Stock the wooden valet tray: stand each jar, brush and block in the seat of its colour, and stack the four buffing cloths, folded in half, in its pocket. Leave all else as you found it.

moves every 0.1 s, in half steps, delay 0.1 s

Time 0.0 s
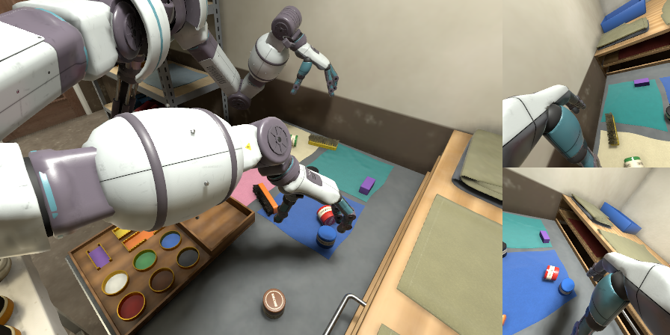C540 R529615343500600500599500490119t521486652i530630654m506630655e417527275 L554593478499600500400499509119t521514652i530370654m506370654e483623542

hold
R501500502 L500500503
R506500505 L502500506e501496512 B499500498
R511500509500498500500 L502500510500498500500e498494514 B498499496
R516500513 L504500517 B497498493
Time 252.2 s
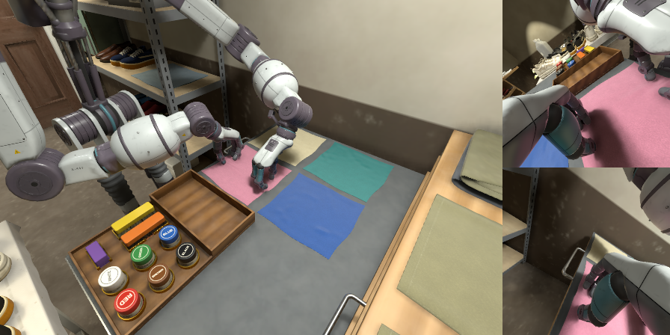C540 R473645445500600500571500571031t521533653i529589654m506578654e356604375 L506645411500600501571499571028t521469654i530420655m506423655e488562526

Rt500505500m500496501 L500506500t500492499i500507499m500505500
Rt500506499i500501500m500496500 Lt500494500i500508499m500505500
Rm500495500 L502506503t500495500i500509499m500505500
Rt500506500m500494500 Lt500495500m500506500
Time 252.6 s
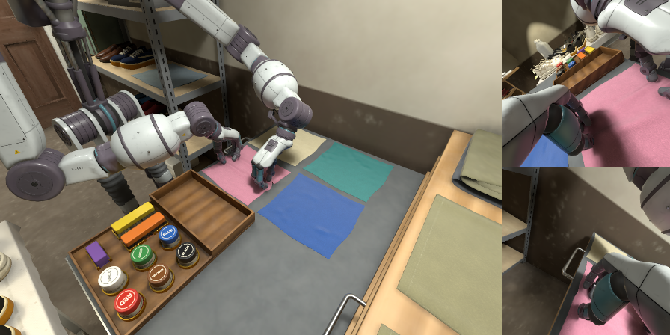C540 R473645445500600500571500571026t521536653i529590654m506575655e356604375 L505645411499600500571500571014t521460654i530424656m506429655e488562526

R500504500t500504500 Lt500494500i500509499m500506500
R499506498501500502500t500503500i500501500m500500499 L502508503t500494500i500509499m500506500
Rt500504500 Lt500494500i500510499m500506500
Rt500504500i500501501 Lt500494499i500511498
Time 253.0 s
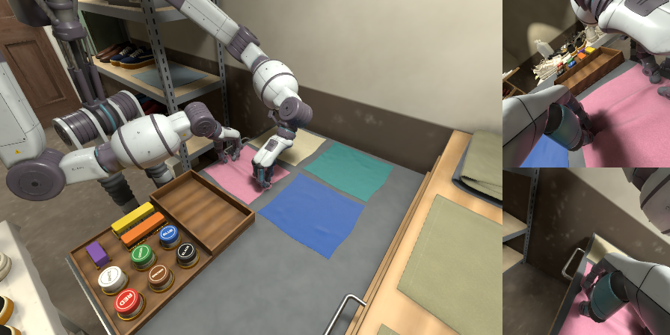C540 R473645445501600500571499571020t521541653i530591654m506572654e356604375 L506645411499600500571501571001t521454654i530429656m506436655e488562526

Rt500504500 Lt500494500
Rt500505500i500501500 Lt500495500
Rt500505500 L503506505t500494499
Rt500506500 Lt500495498i499506498m500503499
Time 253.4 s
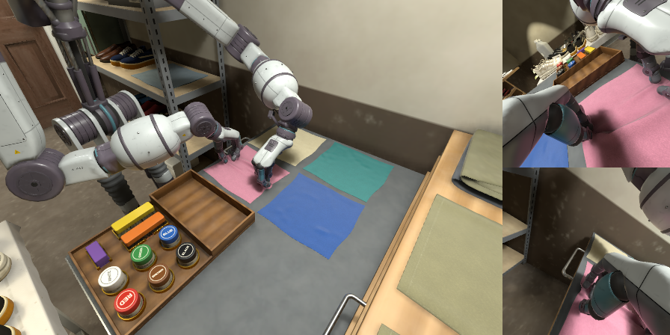C540 R473645445500600500571500571019t521543654i529592655m506573654e356604375 L506645411500600500571500571000t521448654i530436655m506438655e488562526

Rt500507499 Lt502487495i499512496m501505497
Rt500509498m500501500 L501508502t503480492i499517493m501508496
R503506500t501509497i500497500m500499500 Lt503478491i499517493m501507496
Rt502517494i500492499m500496499
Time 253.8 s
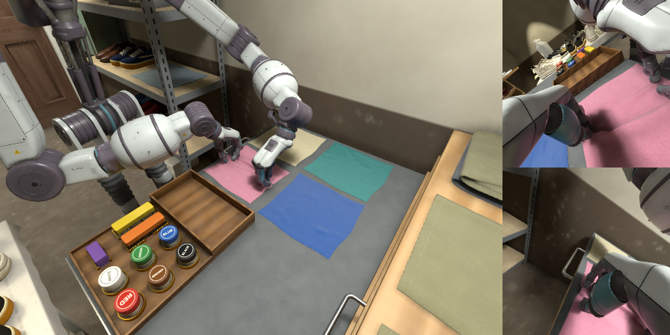C540 R473645445500600500571500571017t521545654i529592654m506573654e356604375 L506645411500600500571500571000t521447653i531437655m506442654e488562526

Rt503521492i500487498m500494498
R500504500t502518493i500488498m500494498
Lt503480492
R499504498m500495498
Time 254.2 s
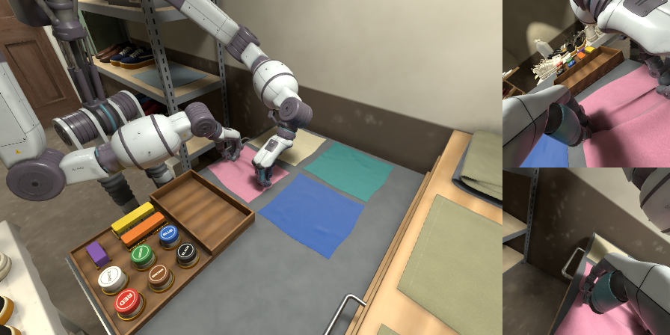C540 R473645445500600500571500571000t523563648i529582653m506570653e356604375 L506645411500600500571500571000t521447653i531437655m506442654e488562526

R500506500i500495499
Rt500507497m500495498
hold
R499506498i500495498
Rm501495498
hold
Ri500494499
hold
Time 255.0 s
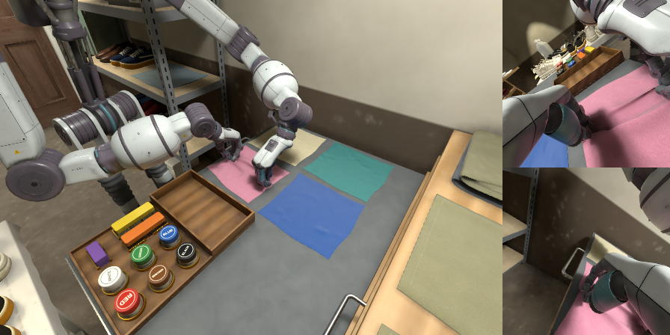C540 R473646445501600501571499571000t523564648i530582653m506568653e356604375 L506645411500600500571500571000t521447653i531437655m506442654e488562526

R499506498
Rt500506498
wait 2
Rt500507497
Rm500495498
hold
Ri500493498
hold
R499504498 L501504504
R497500500 L500500503
R500496500 L501496502
R500490500 L501488502
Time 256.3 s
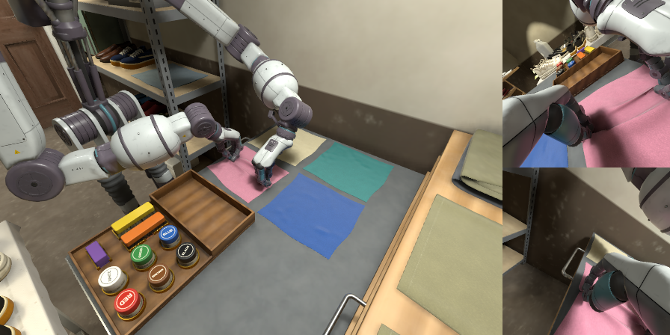C540 R473645445500600501571499571000t523565648i530581653m506568653e356604375 L506645411500600500571500571000t520447653i531437655m506442654e488562526

R500484500 L500482500
R498480501 L500480500
R498480501 L500482500
R501482502 L500484500
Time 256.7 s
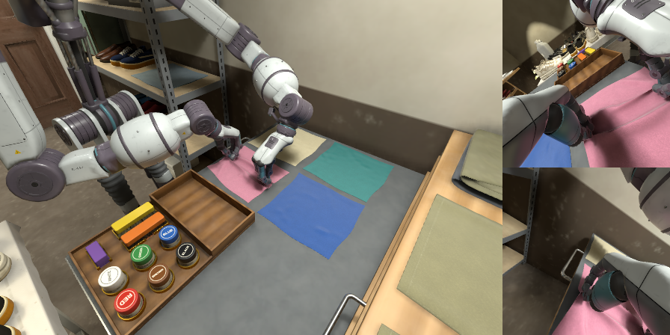C540 R473643445500600500571500571000t523566648i530581653m506565652e356604375 L506642411500600500571500571000t521447653i531437655m506442654e489561527

R501486502 L498486501
R501488502 L500490500
R500492500 L500494500t501501501i499499500m500494501
L500498500
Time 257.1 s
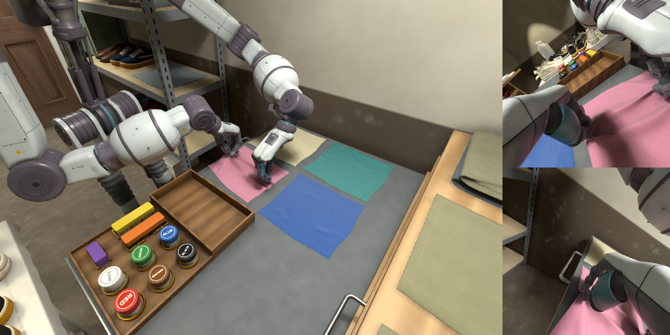C540 R473639445500600500571500571000t523566648i530581653m506565652e357604375 L506639411500600500571500571000t521447653i531437655m506442654e489560528

Lt501501500
hold
Li499502499
Lt501499500
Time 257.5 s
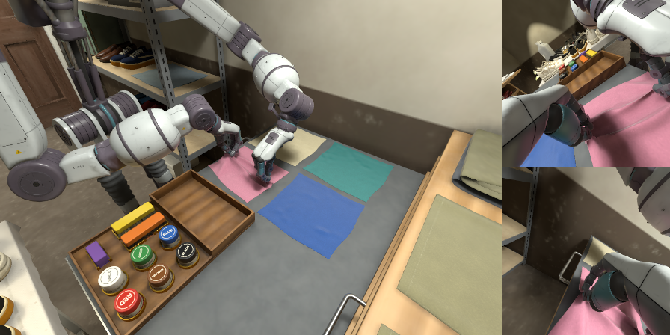C540 R473639445500600500571500571000t523566648i530581653m506565652e357604375 L506639411500600500571500571000t520449653i530434656m506436655e490560528

Lt501498500i500502499m500501500
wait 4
Lm500500499
hold
hold
Lt501499499
hold
Lm500501500
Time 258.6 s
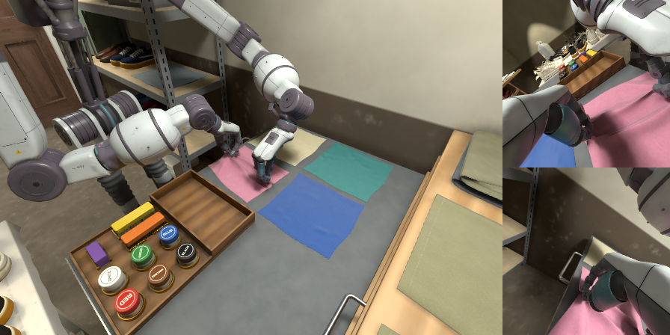C540 R473639445500600500571500571000t523566648i530581653m506565652e357604375 L506639411500600500571500571000t520448653i530435655m506436654e490560528

Lt501497499
Li500503499
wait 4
Li499502499
hold
Lt501498499
hold
hold
L501502502t501499500i500501500m500499500
L500504503t501508501i501492501m500492501
L500506503t501518501i501479502m500481501
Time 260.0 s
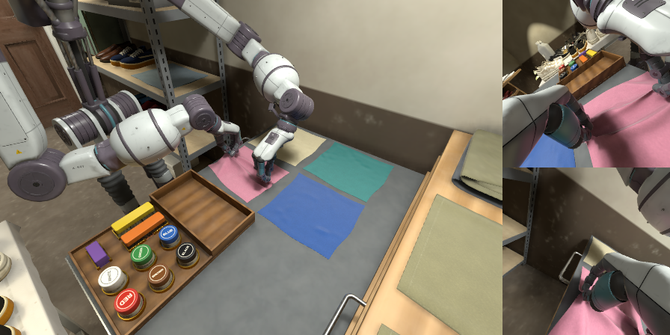C540 R473639445500600500571500571000t523566648i530581653m506565652e357604375 L506639412500600500571500571000t520449653i530434655m506435654e490560528

Lt501524501i500479501m500476501
Lt500520500i500482499m500484499
L500502500m500490499
L498504501t501504500i499496499
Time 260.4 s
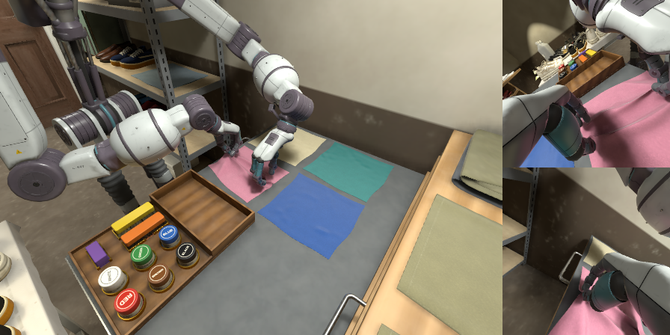C540 R473639445500600500571500571000t523566648i530581653m506565652e357604375 L506640412500600500571500571040t521473653i530412656m506412655e489560528

Lt501501500m500498500
L498502501
L498502501
L498504501
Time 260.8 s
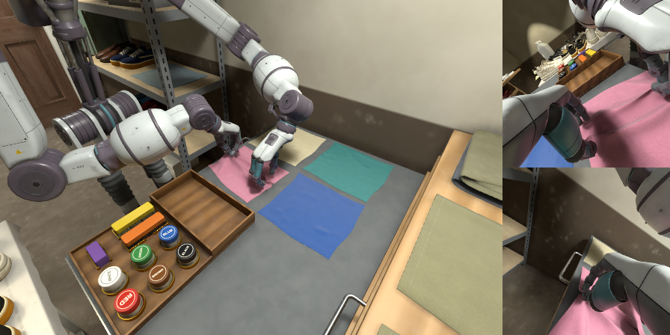C540 R473639445500600500571500571000t523566648i530581653m506565652e357604375 L506640412500600500571500571045t521475653i529409655m506409654e489560528

L498504501
hold
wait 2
L500504500
L500512500
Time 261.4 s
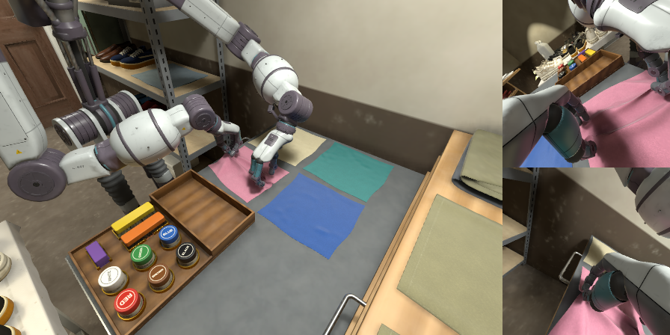C540 R473639445500600500571500571000t523566648i530581653m506565652e357604375 L505641412500600500571500571045t521475653i529409655m506409654e489560528

L500518500
L499520498
L499518498
L499514498
